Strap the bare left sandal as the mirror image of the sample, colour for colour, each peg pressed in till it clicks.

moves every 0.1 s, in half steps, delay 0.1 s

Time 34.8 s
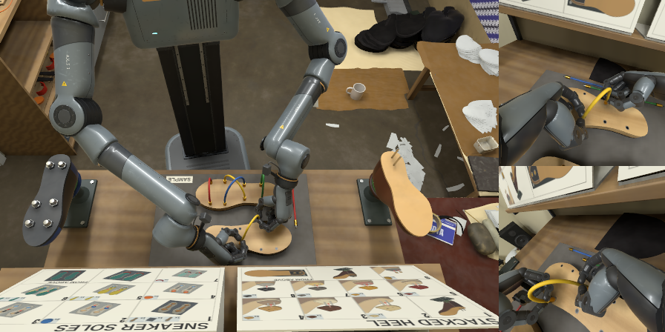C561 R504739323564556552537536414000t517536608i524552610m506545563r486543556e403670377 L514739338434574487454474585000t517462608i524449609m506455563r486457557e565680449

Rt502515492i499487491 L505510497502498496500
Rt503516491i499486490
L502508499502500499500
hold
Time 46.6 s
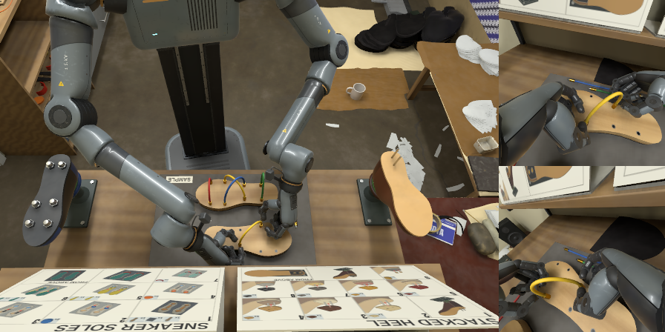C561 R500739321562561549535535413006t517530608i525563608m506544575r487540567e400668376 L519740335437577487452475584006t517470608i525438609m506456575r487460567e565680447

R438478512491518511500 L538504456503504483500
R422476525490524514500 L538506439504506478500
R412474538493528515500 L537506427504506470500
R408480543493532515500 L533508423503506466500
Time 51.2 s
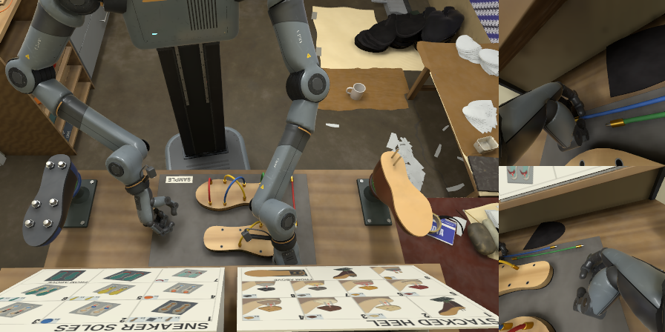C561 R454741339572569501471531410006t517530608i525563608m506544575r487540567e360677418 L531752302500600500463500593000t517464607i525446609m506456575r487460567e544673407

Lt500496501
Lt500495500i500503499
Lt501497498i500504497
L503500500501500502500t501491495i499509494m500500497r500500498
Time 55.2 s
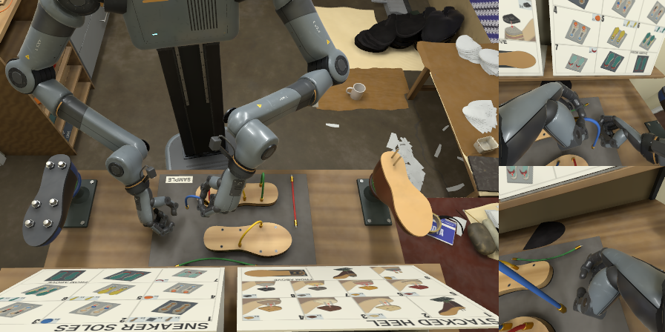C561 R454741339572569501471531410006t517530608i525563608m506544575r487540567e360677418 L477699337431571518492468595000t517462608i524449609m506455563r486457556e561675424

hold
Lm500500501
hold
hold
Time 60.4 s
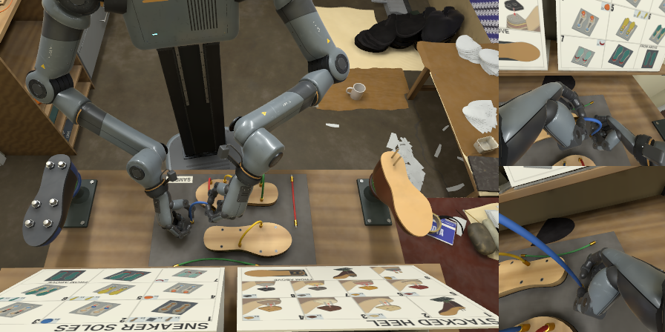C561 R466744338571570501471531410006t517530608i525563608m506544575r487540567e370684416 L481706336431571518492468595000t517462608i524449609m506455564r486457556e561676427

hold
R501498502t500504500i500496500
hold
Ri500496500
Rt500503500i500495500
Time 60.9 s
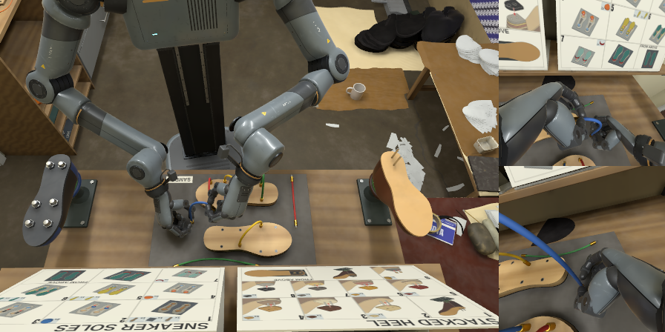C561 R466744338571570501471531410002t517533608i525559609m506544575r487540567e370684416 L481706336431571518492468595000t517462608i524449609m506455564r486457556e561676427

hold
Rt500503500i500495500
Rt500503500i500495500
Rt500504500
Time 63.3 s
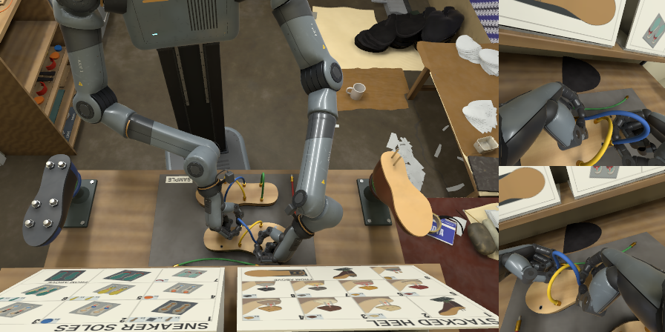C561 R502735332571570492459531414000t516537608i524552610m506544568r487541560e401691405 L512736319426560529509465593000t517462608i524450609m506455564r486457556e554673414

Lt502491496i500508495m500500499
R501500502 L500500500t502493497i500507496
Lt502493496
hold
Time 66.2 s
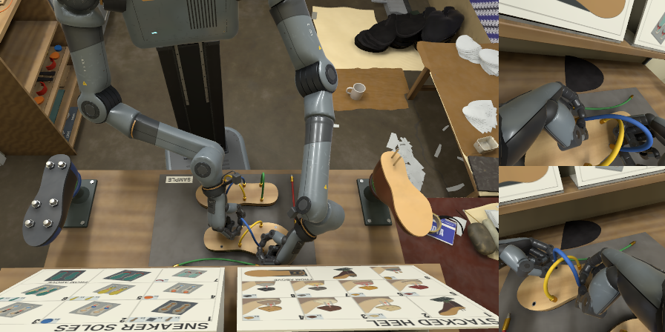C561 R502740333565575491457527414000t517535608i524550607m506544570r487541562e404691404 L514739318426561529508466594000t517463608i524450609m506455564r486457556e551672410

R493534497
R500518497i500498500r500500501
Rt501506497
Rt501507497i500497499m500500499r500501501
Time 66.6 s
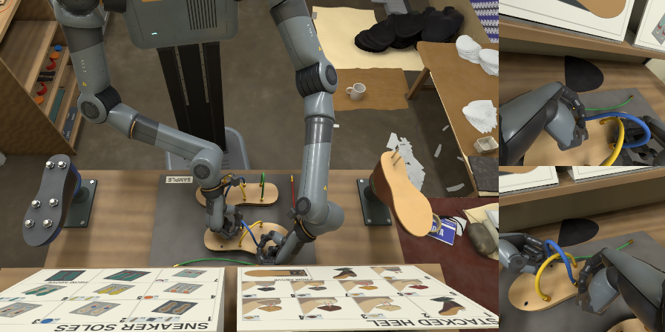C561 R500742333564577491456527414000t517538608i524549607m506544570r487540561e404691405 L514739318426561529509466594000t517463608i524450609m506455564r486457556e551672410

Rt501507496i500496498r500501500
Rt502508496
Rt502508496i500495497m500500499r500501500
R502516499t502505497i500497498m500500497r500501498
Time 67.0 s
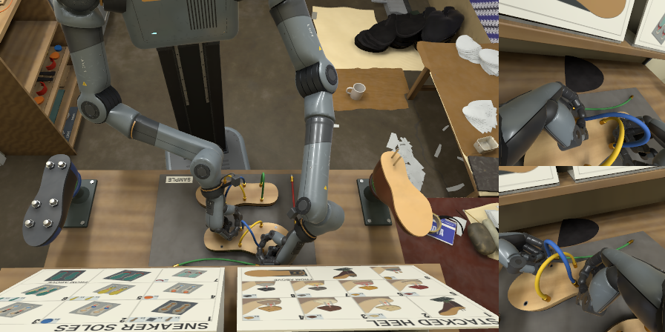C561 R500742333563577491456526414000t517539607i524549607m506544569r487541560e404691405 L514739318426561529508466594000t517463608i524450609m506455564r486457556e551672410

Rt501502499i500499500
R503522498i500500501r500501500
R506528498t501501499m500500501
R509530499r500500503
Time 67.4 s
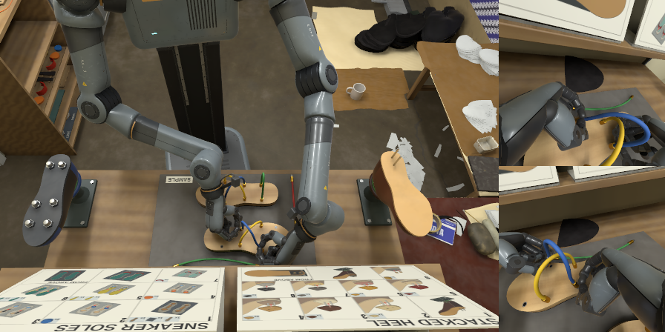C561 R500743333563577491456526414000t517538607i524549607m506544566r487541558e404691404 L514739318426561529508466594000t517463608i524450609m506455564r486457556e551672410

R508530497
R510532500m500500501
R512532504504500495500r500501503 L507508495
R513534501
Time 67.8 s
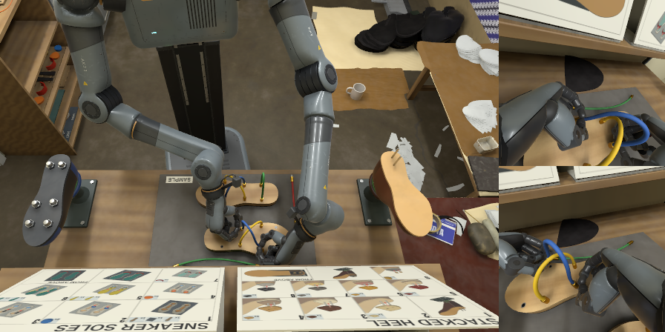C561 R500743332562578491455525414000t517538608i524549607m506544568r487540558e405691404 L514739318426561529508466594000t517463608i524450609m506455564r486457556e551672410

R513534498
R510536497t501505498i500498499m500500501r500501503
R510536500t502510495i500493495m500500501r500502503
Rt503515492i499489492m500500498r500502501
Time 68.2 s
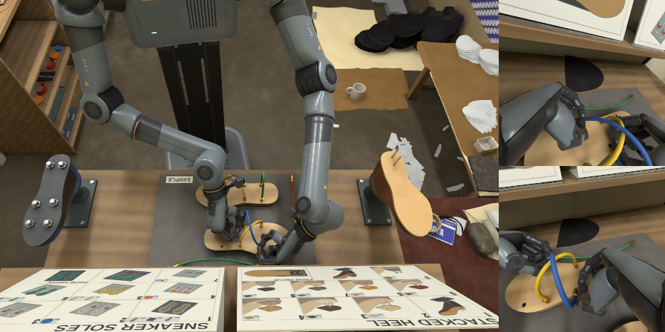C561 R501743332561579491455525414000t517538608i524549608m506544568r487539558e406691404 L514739318426561529508466594000t517463608i524450609m506455564r486457556e551672410

R506536501m500500497
Rt502508496i500493496r500501499
Rt502502499i500498499m500500497r500501498 L505510497
Rt501499500i500501500m500500497r500502500
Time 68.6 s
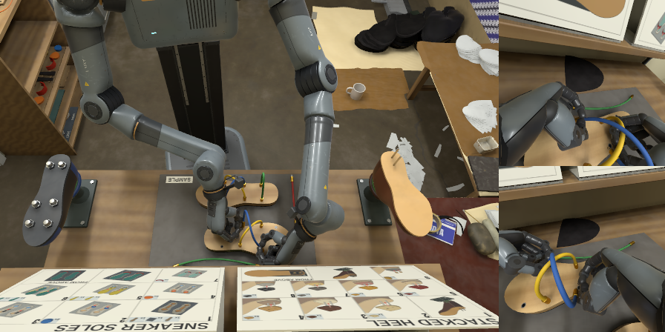C561 R501744332561579491455525414000t516541606i524549608m506544566r487540556e406691403 L514739318426561529508466594000t517463608i524450609m506455564r486457556e551672410

Rt501499500m500501499r500503503 L507504495
Ri500501500m500500502r500502505 L508494494
Rm500500503r500501506 L505488494
Rm500500503 L501486492t502487493i499511492
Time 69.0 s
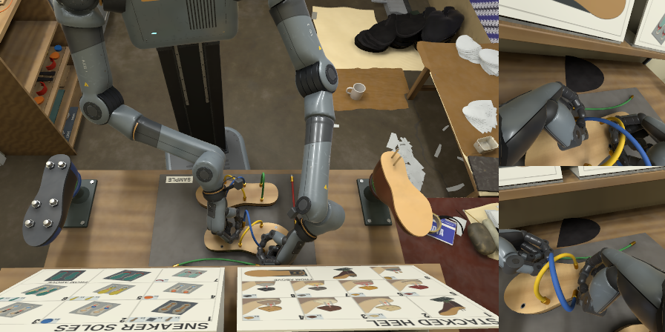C561 R501744332561579492456525414000t516539607i524550608m506544565r487541555e406691403 L515738318426561529508466594000t517463608i524450609m506455564r486457556e552672411

Rm500500502r500501505 L501492492t502491496i500507495m500500499
L503498493t502492496
Ri500499500m500500501
Rr500502505
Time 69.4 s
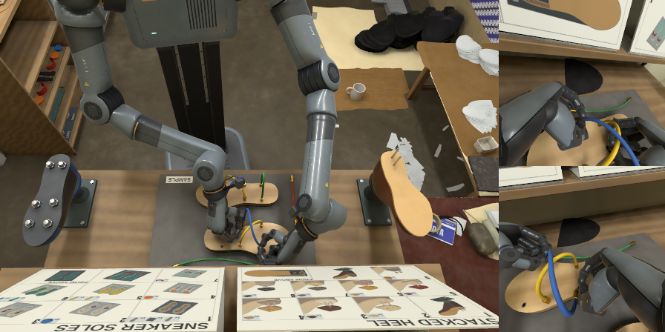C561 R501743332561579492456525414000t516539607i524551608m506544568r487540556e406691403 L515735317426561529508466594000t517463608i524450610m506455563r486457556e553671411

hold
Rt501502499
Rr500502504 Lm500500501
L503508490
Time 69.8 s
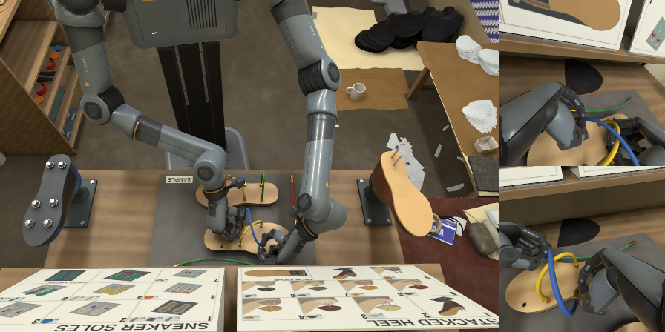C561 R501743332561579491455525414000t516539607i524550608m506544568r487539557e406691403 L515735318426561529508466594000t517463608i524450610m506455563r486457556e553671411

L505510489
Ri500499499
hold
hold
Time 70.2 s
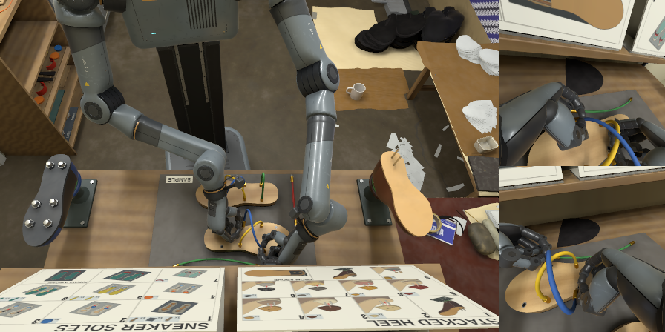C561 R501743332561579491455525414000t516539607i524550608m506544568r487539557e406691403 L515736317426561529508466594000t517463608i524450610m506455564r486457556e552671410

R501524502i500499500r500501502
R498514501t501500500i500501500m500500501r500500503e485502506
R497508500t501495501i501507501m500500504r500501505
R494504499t500491501i501512501m500500506r500500506
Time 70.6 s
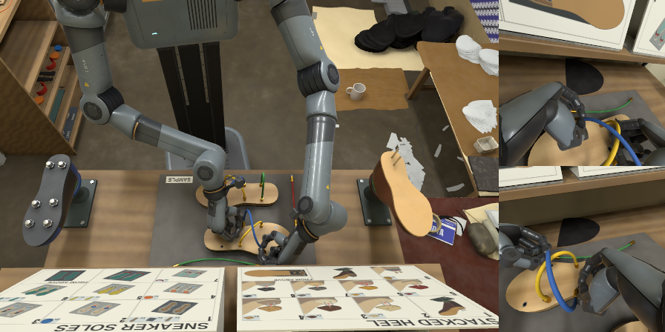C561 R501743332561579492455526414000t516539607i524550608m506544568r487540558e405691403 L515736316426561529508466594000t517463608i524450610m506455564r486457556e552671410

R494500499t500491501i501511501
R494498499t500494500m500500503r500500505
R494490499i500502500r500500504 L497502500
R494480499r500501504
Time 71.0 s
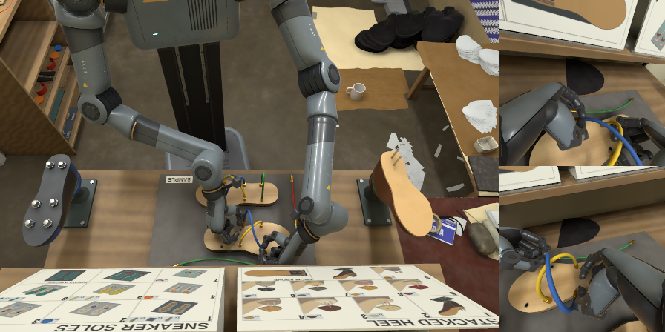C561 R501742332563577492456527415006t517531608i525562609m506544574r487539563e404691404 L516736316426560529508466593000t517463608i524450610m506455564r486457556e552671410

R497478500
R500484500 L501500502
R501492502
hold
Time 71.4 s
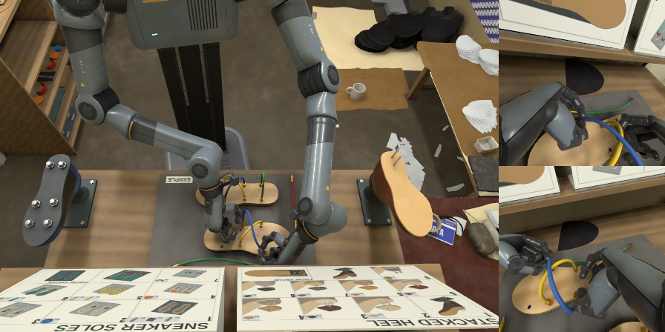C561 R500738332564576492456528415007t517530607i525563609m506544575r487540567e403691404 L515736316426561529508465593000t517463608i524450610m506455564r486457556e552671410

hold
Rt500501500
hold
L500500500
R499500498 L498494501
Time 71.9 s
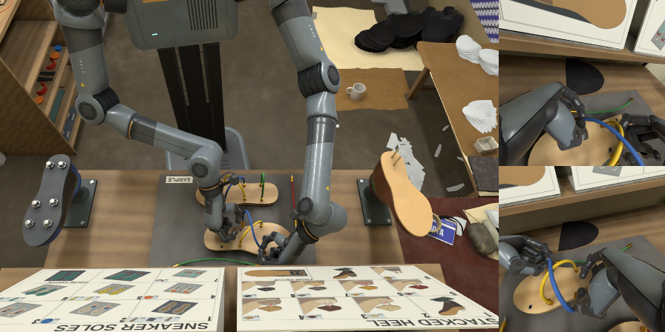C561 R500738332564576492456528415007t517530607i525563609m506544575r487540567e402691404 L515736316426560529508465593000t517463608i524450610m506455564r486457556e552671410

R496500498 L498484504
R493500497 L497470510
R492498499500498497500 L495456513
R489498498500496497500 L492440520t502491496e542490532
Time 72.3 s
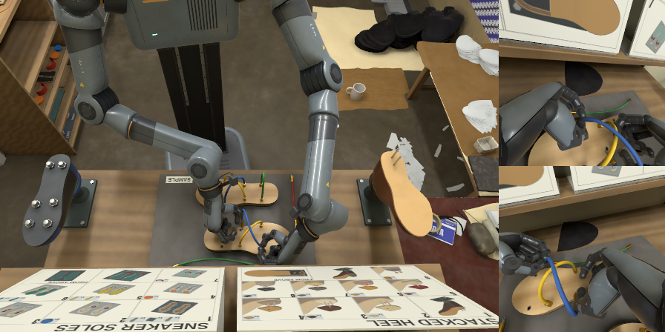C561 R499738332564576492456528415006t517530607i525562609m506544575r487540567e402691404 L515733317426561529508465593000t517463608i524450610m506455564r486457556e554671413

R485498496499496498500 L488426528500498500500t502490495i499509494
R480498492499496496500 L484410536500496500500t502488494i499510493
R475496493499496496500e470494496 L480398544500494500500t502487493i499511492
R473496492499494496500 L474392553500492500500t503486492i499512490
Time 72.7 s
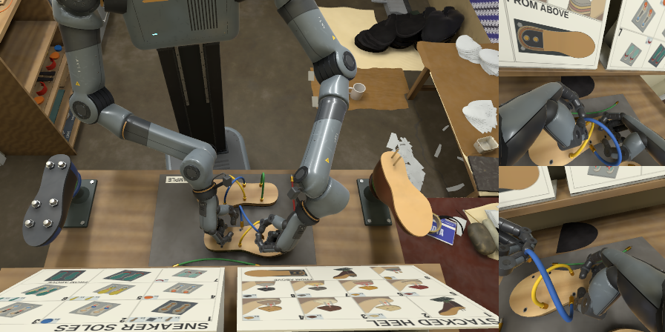C561 R496737331566575494459529413006t517530607i525562609m506544575r487540567e398690404 L512717323426561528506466594000t517463608i524450610m506455564r486457556e565669422

R474498491499494496500 L468400562499490498500t503484492i499514490
R473498490502494496500 L460432565497486490500
R473496490502494496500 L456466553495486482500
R474496491499494496500 L470490499492502479500
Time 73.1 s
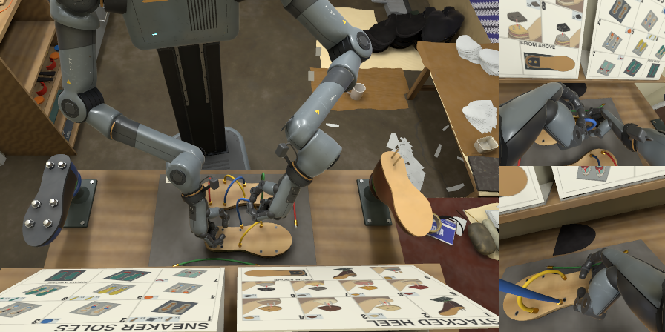C561 R490736328569572498465530411006t517531607i525562609m506544575r487540567e390688403 L504696338428567519494467594000t517462608i524450610m506455564r486457556e575664435

R476498490499496496500 L491502445494520477500t503485491
R479500488500496497500 L504496426497528482500
R481500491500496497500 L507486434496526488500
R485498496 L509482450495522493500
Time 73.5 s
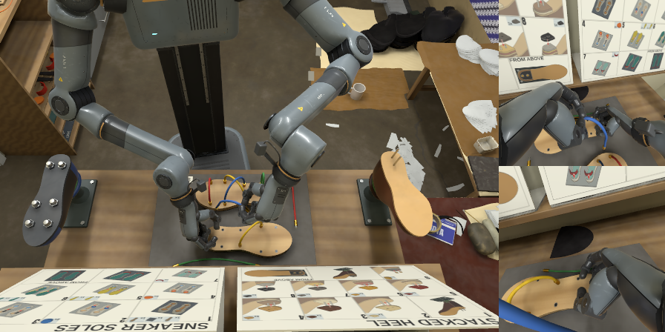C561 R485736327571571500468531410006t517531607i525562609m506544575r487540567e386687404 L502696330440577524501471596000t516462608i524450610m506455564r486457556e572662423

R490496500500498497500 L507484468497516495500
R493498500 L505490479498510497500
R494500499 L502498486499506498500t503487493i499512491
L503502493499502498500t502491495i499509494m500500499
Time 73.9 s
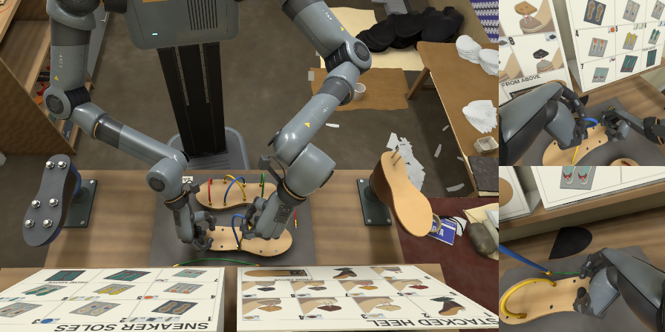C561 R483735326572569501470531410006t517531607i525562609m506544575r487540567e384686404 L504693321447579529513473596000t516462608i524450610m506455564r486457556e568658414

Lt502492496i500507495
hold
hold
hold
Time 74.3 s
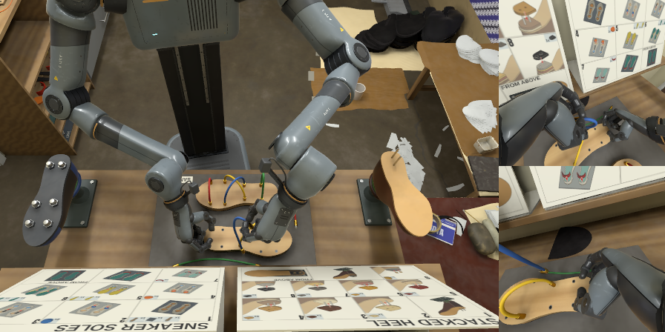C561 R482735326572570501470532410006t517531607i525562609m506544575r487540567e384686404 L504693320448580529513474596000t516462608i524449610m506455563r486457556e568658413

L499500498
hold
R500500500
hold
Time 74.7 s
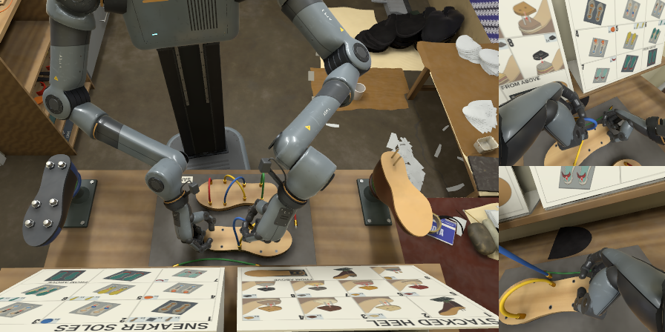C561 R482735326572570501470532410006t517531607i525562609m506544575r487540567e384686404 L504693320448580529513474596000t516462608i524449610m506455563r486457556e568658413

hold
hold
hold
hold
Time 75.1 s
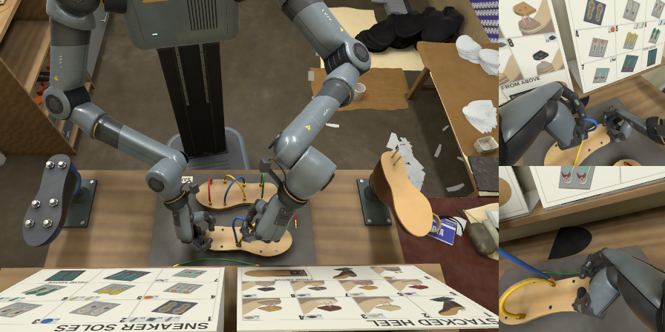C561 R482735326572570501470532410006t517531607i525562609m506544575r487540567e384686404 L504693320448580529513474596000t516462608i524449610m506455563r486457556e568658413

Lm500500501
hold
hold
hold
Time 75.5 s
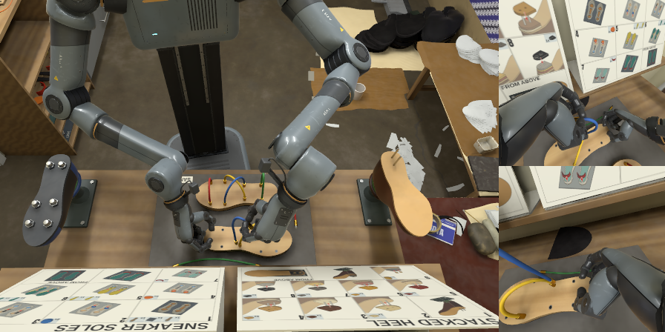C561 R482735326572570501470532410006t517531607i525562609m506544575r487540567e384686404 L504693320448580529513474596000t516462608i524449610m506455563r486457556e568658413

hold
hold
hold
hold
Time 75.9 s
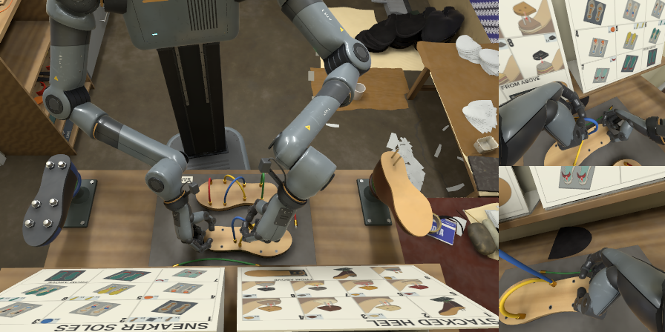C561 R482735326572570501470532410006t517531607i525562609m506544575r487540567e384686404 L504693320448580529513474596000t516462608i524449610m506455564r486457556e568658413

hold
hold
hold
hold
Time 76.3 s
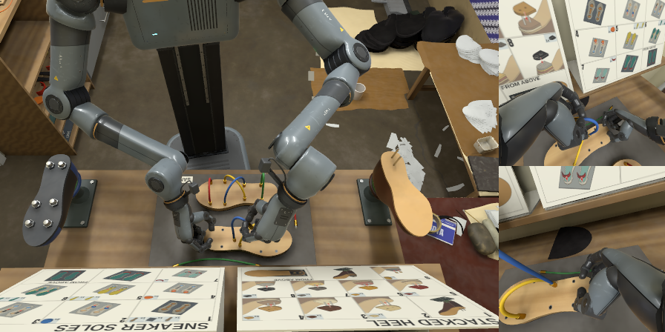C561 R482735326572570501470532410006t517531607i525562609m506544575r487540567e384686404 L504693320448580529513474596000t516462608i524449610m506455564r486457556e568658413

hold
hold
hold
hold
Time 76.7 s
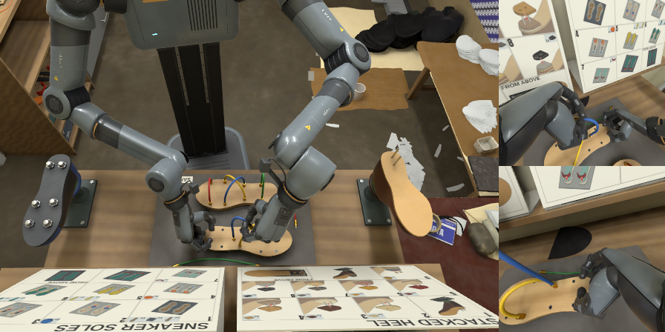C561 R482735326572570501470532410006t517531607i525562609m506544575r487540567e384686404 L504693320448580529513474596000t516462608i524449610m506455564r486457556e568658413

hold
hold
hold
hold
L498502504
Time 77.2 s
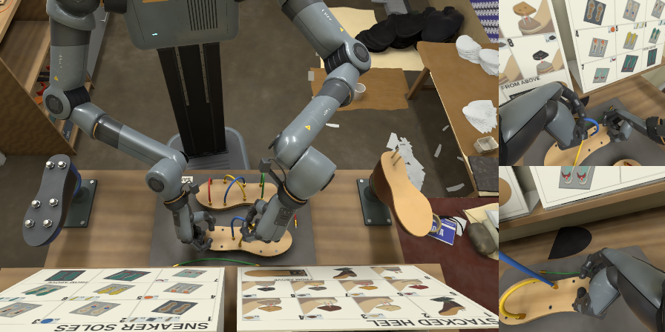C561 R482735326572570501470532410006t517531607i525562609m506544575r487540567e384686404 L504693320448580529513474596000t516462608i524449610m506455564r486457556e568658413

L496508505
L494516509
L491520511
L493522510
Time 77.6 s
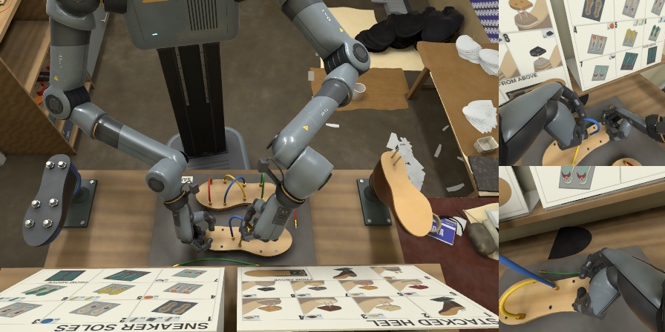C561 R482735326572570501470532410006t517531607i525562609m506544575r487540567e384686404 L503695322448580529513474596000t516462608i524449610m506455564r486457556e568659414

L496524505
L506516498
L513508494
L514502492
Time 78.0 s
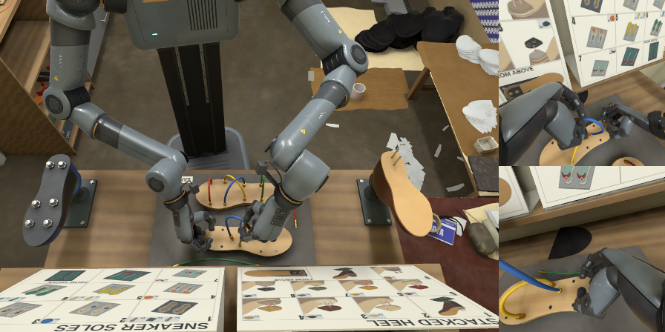C561 R482735326572570501470532410006t517531607i525562609m506544575r487540567e384686404 L504700322447580529513474596000t516462608i524449610m506455564r486457556e567661415

L511500495
hold
L502498499
hold
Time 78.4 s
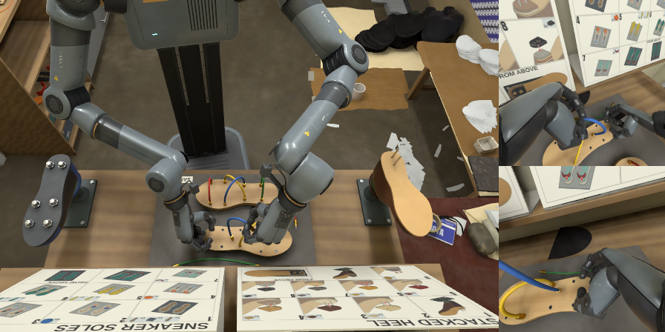C561 R482735326572570501470532410006t517531607i525562609m506544575r487540567e384686404 L505700321447580529513474596000t516462608i524449610m506455564r486457556e567660415

hold
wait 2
L498498501
L498496504
L499496506
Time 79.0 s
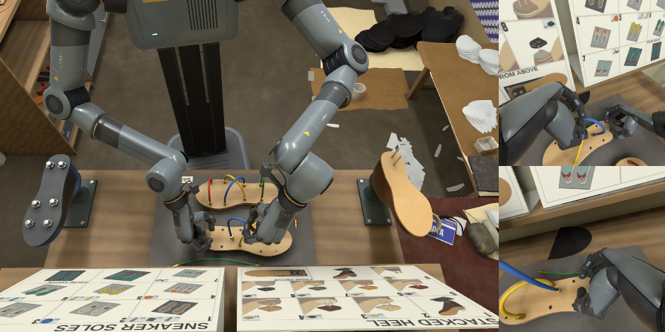C561 R482735326572570501470532410006t517531607i525562609m506544575r487540567e384686404 L505699321448580529513474596000t516462608i524449610m506455564r486457556e567660415

hold
hold
hold
R509504499493500497500
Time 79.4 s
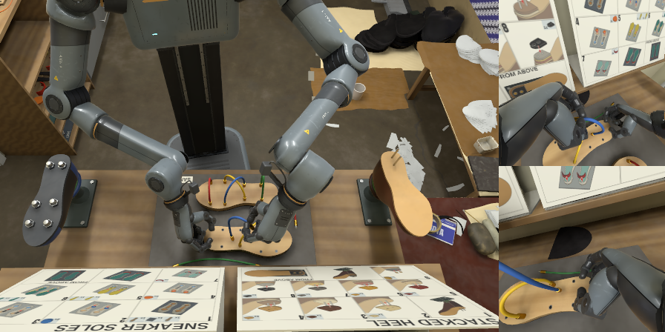C561 R482735326572570501470532410006t517531607i525562609m506544575r487540567e384686404 L505699322448580529513474596000t516462608i524449610m506455564r486457556e568660415

R523508498485498493500
R537512501480498489500e531520522
R547514501476500487500e544526530
R546510502483500490500
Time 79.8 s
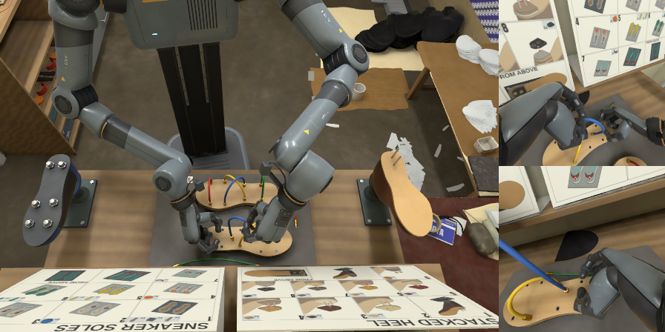C561 R489737325576565494473523407006t517531607i525562609m506544575r487540567e388689407 L505699322448580529513474596000t516462608i524449610m506455564r486457556e568660415

R537504503492500496500
R523502501496500498500
R513502501
R507500500500500500500
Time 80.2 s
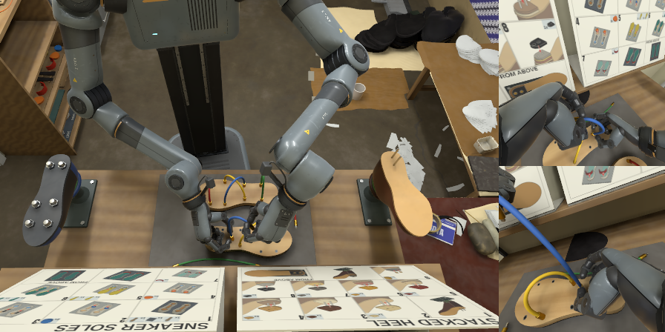C561 R496738325578562490474518405006t517531607i525562609m506544575r487540567e395692410 L505699322448580529513474596000t516462608i524449610m506455564r486457556e568660415

hold
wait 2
R498498501t500504500i499495500
hold
Ri499495500
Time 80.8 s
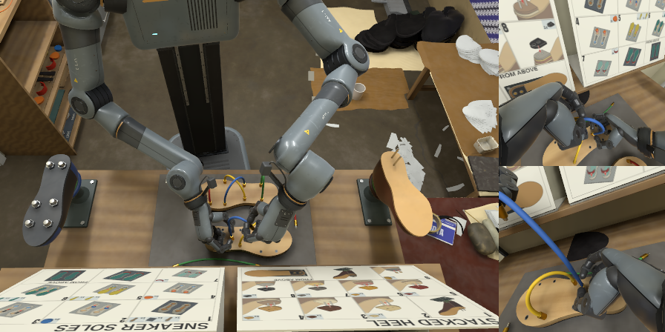C561 R496738325578562490474518405005t517531607i525562609m506544575r487540567e396692410 L505699322448580529513474596000t516462608i524449610m506455564r486457556e568660415

R500500500t500503500i499495500
Ri499495500
Rt500503500i499495500
Rt500504500i500500499
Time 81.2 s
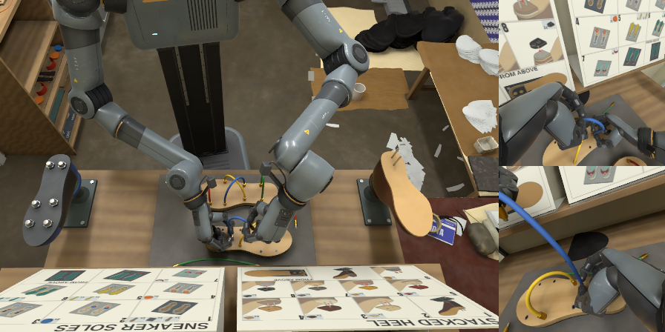C561 R496738325578562490474518405000t517535608i525555610m506544575r487540567e396692410 L505699322448580529513474596000t516462608i524449610m506455564r486457556e568660415

Ri500500499
Rt500505500
Rt500504500
Rt500502500
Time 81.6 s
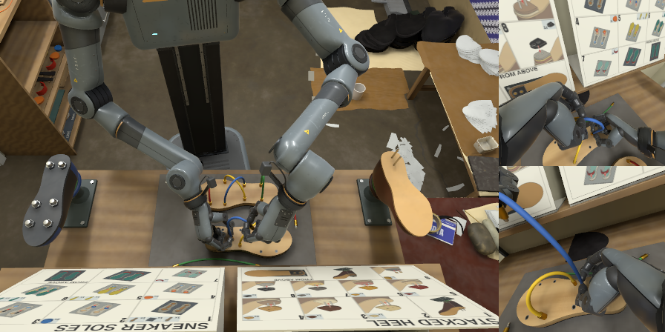C561 R496738325578562490474518405000t517537608i525557610m506544575r487540567e396692410 L505699322448580529513474596000t516462608i524449610m506455564r486457556e568660415

Rt501504497i499493496m500500499r500500499
Rt502509494i499488493m500500497r500500497
Rt503514492i499485490
Rt503512494i499487492m500500497r500500497
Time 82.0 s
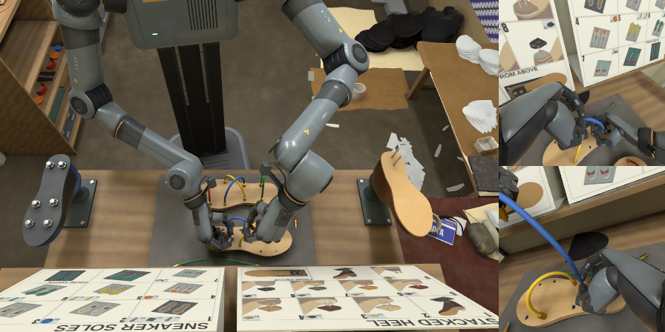C561 R496738325578562490474518405000t517538608i525556610m506544574r487540566e396692410 L505699322448580529513474596000t516462608i524449610m506455564r486457556e568660415

Rt503510495i499489493m500500497r500500497
Rt502507496i499492495m500500497r500500497
Rt502505498i500494497m500500497r500500497
Rm500500497r500500497 L500502500
